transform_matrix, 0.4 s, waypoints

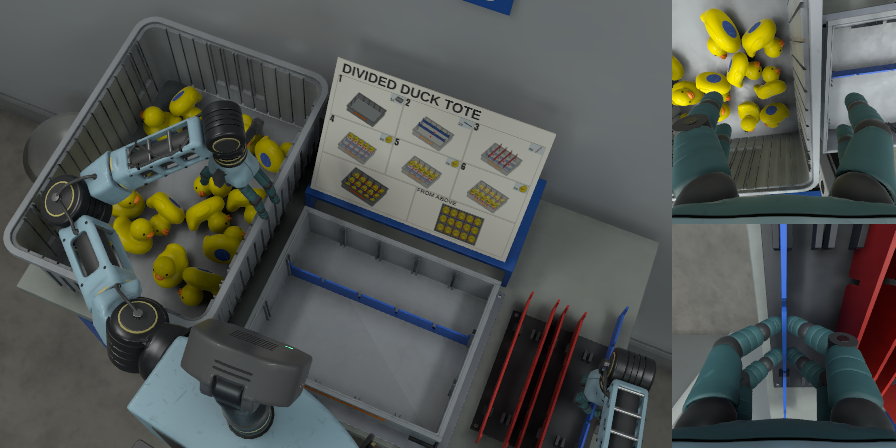R 465 -460 46, 0 0 -100, -15 99 0, 0, tips 18 -8 131, 19 9 131, -19 8 131, -19 -8 131. L 410 290 255, 0 0 -100, 0 -100 0, 112, tips 19 66 131, 19 -66 131, -19 -66 131, -19 66 131. Base. Camera -103 -261 1699, 34 23 -91, 53 -85 -1
right matrix: -0.989 -0.146 0.000 0.465 -0.146 0.989 -0.001 -0.460 0.001 -0.001 -1.000 0.046; gripper: 0.000; thumb: 0.018 -0.008 0.131; index: 0.019 0.009 0.131; middle: -0.019 0.008 0.131; ring: -0.019 -0.008 0.131
left matrix: 1.000 0.000 -0.001 0.410 0.000 -1.000 -0.001 0.290 -0.001 0.001 -1.000 0.255; gripper: 0.112; thumb: 0.019 0.066 0.131; index: 0.019 -0.066 0.131; middle: -0.019 -0.066 0.131; ring: -0.019 0.066 0.131
base: 0.000 0.000 0.000

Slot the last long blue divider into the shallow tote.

right matrix: -0.989 -0.145 0.000 0.465 -0.145 0.989 -0.001 -0.460 0.001 -0.001 -1.000 0.054; thumb: 0.018 0.018 0.114; index: 0.019 -0.028 0.103; middle: -0.019 -0.031 0.101; ring: -0.019 0.029 0.103
left matrix: 1.000 0.000 -0.001 0.410 0.000 -1.000 -0.002 0.290 -0.001 0.002 -1.000 0.255
